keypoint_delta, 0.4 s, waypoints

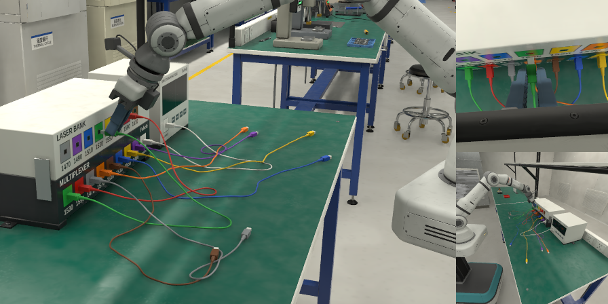R -220 364 1221, -48 87 13, 28 1 96, 11. Base. Camera 521, 1 32 95, 100 -3 0

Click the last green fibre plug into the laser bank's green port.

R490500503504501511498501490
